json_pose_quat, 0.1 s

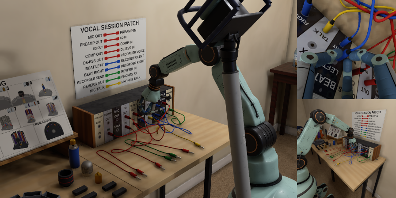R 590 -28 109, 37 -1 -93, -22 97 -9, 12, tips 0 -17 145, 9 8 144, -9 8 144. Base. Camera -597 1187 782, 65 -68 -33, -72 -69 0
{"arm": {"position": [0.590, -0.028, 0.109], "rotation": [0.184, -0.116, 0.976, -0.027], "gripper": 0.012, "thumb": [0.000, -0.017, 0.145], "index": [0.009, 0.008, 0.144], "middle": [-0.009, 0.008, 0.144]}, "base": [0.000, 0.000, 0.000]}

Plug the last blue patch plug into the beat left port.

{"arm": {"position": [0.589, -0.028, 0.106], "rotation": [0.233, -0.116, 0.965, -0.031], "gripper": 0.011, "index": [0.009, 0.007, 0.144], "middle": [-0.009, 0.007, 0.145]}}
